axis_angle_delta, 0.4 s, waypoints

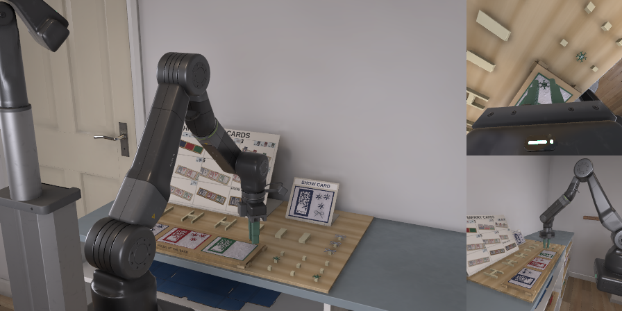R 530 -107 54, 0 -1 -100, -76 -65 1, 22. Base. Camera -761 -711 756, 85 44 -30, 46 -89 -2

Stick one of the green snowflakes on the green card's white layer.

position: -0.4 4.0 -0.9; rotation: 0.02 0.00 -1.00 10.2; gripper: 2.0
base: 0.0 0.0 0.0
